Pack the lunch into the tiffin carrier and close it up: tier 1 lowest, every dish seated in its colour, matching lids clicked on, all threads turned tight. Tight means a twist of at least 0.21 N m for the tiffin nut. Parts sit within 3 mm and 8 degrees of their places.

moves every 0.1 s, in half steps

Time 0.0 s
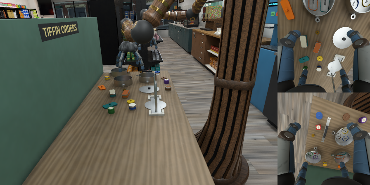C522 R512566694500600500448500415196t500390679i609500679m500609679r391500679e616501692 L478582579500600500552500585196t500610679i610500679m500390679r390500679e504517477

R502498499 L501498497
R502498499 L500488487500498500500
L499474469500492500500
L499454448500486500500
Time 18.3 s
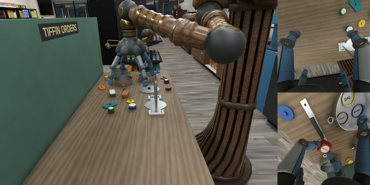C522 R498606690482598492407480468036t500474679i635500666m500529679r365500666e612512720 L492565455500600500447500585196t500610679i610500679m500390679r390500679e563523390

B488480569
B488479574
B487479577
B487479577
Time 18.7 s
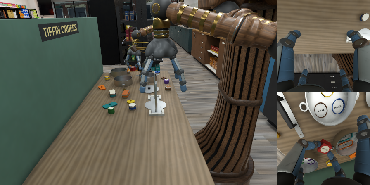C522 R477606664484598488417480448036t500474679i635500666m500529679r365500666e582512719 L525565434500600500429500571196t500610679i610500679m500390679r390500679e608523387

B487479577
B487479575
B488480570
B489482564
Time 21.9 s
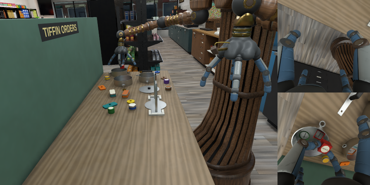C522 R452607697498598480477480405036t500474679i634500667m500529680r366500667e555515719 L586565417500600500408500540196t500610679i610500679m500390679r390500679e686523405

R501498527503498501500
R502498508
hold
R502498499
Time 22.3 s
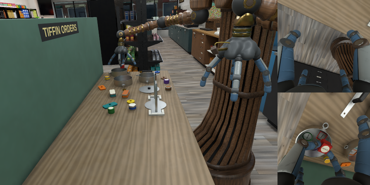C522 R452607699497598481477481404036t500474679i634500667m500529680r366500667e555515719 L586565417500600500408500540196t500610679i610500679m500390679r390500679e686523405

hold
hold
Rt500503499m500494497
hold
hold
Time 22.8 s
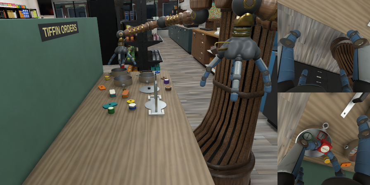C522 R452608699497598481477481404036t500473680i634500667m500528679r366500667e555515719 L586565417500600500408500540196t500610679i610500679m500390679r390500679e686523405

R503496496
hold
hold
hold
R502518499499498498500
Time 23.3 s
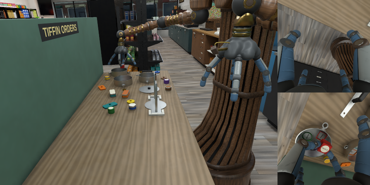C522 R452607699497598481477481404036t500473680i634500667m500528679r366500667e555515719 L586565417500600500408500540196t500610679i610500679m500390679r390500679e686523405

R501540497
R501554497499498498500
R501556497500498500500e486530487
R502548499e490524490
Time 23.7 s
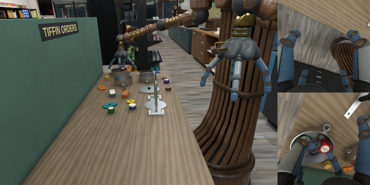C522 R452618699499598480478481404036t500473680i634500667m500528679r366500667e553522717 L586565417500600500408500540196t500610679i610500679m500390679r390500679e686523405

R503534501e494520492
R503522501e494514494
R502516499
R502508499
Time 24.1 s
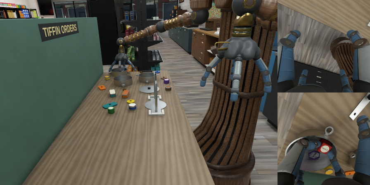C522 R452624699499598481479481404036t500473680i634500667m500528679r366500667e552525716 L586565417500600500408500540196t500610679i610500679m500390679r390500679e686523405

hold
hold
hold
Rt500502499m500498499
Rt500499500m500499500
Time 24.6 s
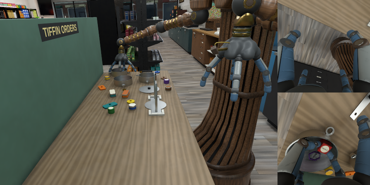C522 R452625699499598481479481404037t500472680i634500667m499528679r366500667e552525716 L586565417500600500408500540196t500610679i610500679m500390679r390500679e686523405

Rm500501500
Rt500498500m500502500
Rt500498500m500503500
Rt500498500m500503500
Rm500503500
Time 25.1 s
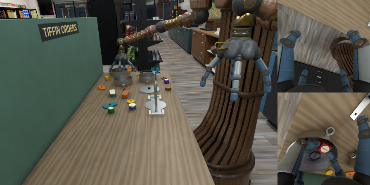C522 R452625699499598481479481404041t500470680i634500667m499530679r366500667e552525716 L586565417500600500408500540196t500610679i610500679m500390679r390500679e686523405

Rm500503500
hold
hold
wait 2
R502478499
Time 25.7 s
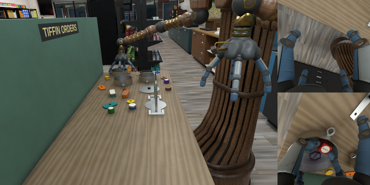C522 R452625699499598481479481404044t500469680i634500667m499532679r366500667e552525716 L586565417500600500408500540196t500610679i610500679m500390679r390500679e686523405

R502454499
R503434494t500498499i503500498m501500500r497500498
R503428485t500499499i507500495m501498500r493500495e505458509
R502432465500502500500i509500493r491500493e496456505
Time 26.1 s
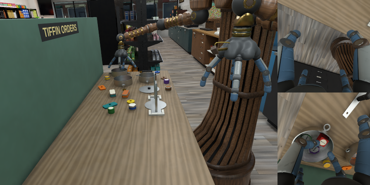C522 R452613697498598481478481404045t500468679i637500665m500533679r364500665e554518718 L586565417500600500408500540196t500610679i610500679m500390679r390500679e686523405

R502446444502504499500t500501500i508500494r492500494e493468499
R502468424502504499500i506500496r494500496e486478494
R501486409502506499500e477486487
R502496390502508499500i501500499r499500499e473492483
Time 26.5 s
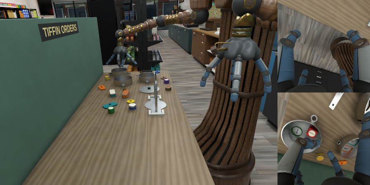C522 R452605681498599483475483405043t500469679i646500658m500531679r354500658e552512718 L586565417500600500408500540196t500610679i610500679m500390679r390500679e686523405

R503498374502508499500e462494475
R503500367502508499500i502500498r498500498e453494468
R502496369504508498500e447492460
R504498368502508499500r496500496e444498455
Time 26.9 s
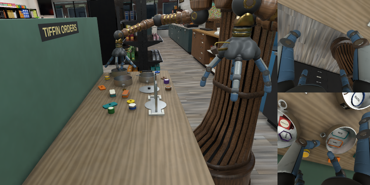C522 R452605653498599486468486406043t500469679i643500660m500531679r357500660e543510711 L586565416500600500408500540196t500610679i610500679m500390679r390500679e686523405

R503500367502510499500e440500448
R502500369502510499500e437500441
R502498369502508499500e435500435
R504498368502508499500e433500427
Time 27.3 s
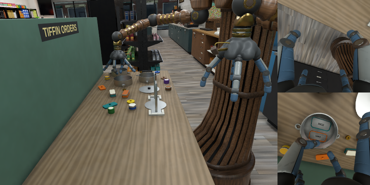C522 R452605624498599488461488409043t500469679i643500660m500531679r357500660e529509699 L586565416500600500408500540196t500610679i610500679m500390679r390500679e686523405

R502500369502508499500e434500420
R502500369502508499500e439506417
R502498369502508499500e439504408
R505500370502510499500e443506401
